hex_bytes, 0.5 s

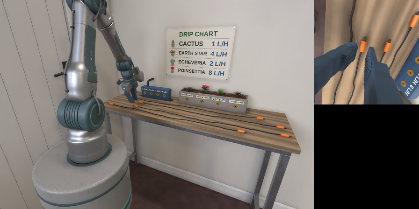R -150 371 1020, 13 94 30, 45 -33 83, 19. Base. Camera 432, 0 37 93, 100 1 0

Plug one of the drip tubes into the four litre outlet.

79682D9448BD81B7CBCEB800800800
